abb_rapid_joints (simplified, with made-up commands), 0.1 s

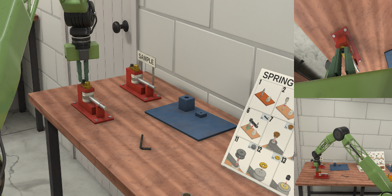R joints -16 48 90 0 42 -25, 909 244 94, 0 0 -100, 66 -75 0, 10. Torso joints 703. Base. Camera -493 -606 666, 86 37 -36, 40 -92 0
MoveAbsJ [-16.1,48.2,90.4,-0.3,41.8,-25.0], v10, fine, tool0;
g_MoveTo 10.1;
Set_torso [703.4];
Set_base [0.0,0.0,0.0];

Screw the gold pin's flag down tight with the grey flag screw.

MoveAbsJ [-16.1,48.1,90.5,-0.1,41.2,-4.6], v10, fine, tool0;
g_MoveTo 0.0;
Set_base [0.0,0.1,0.0];
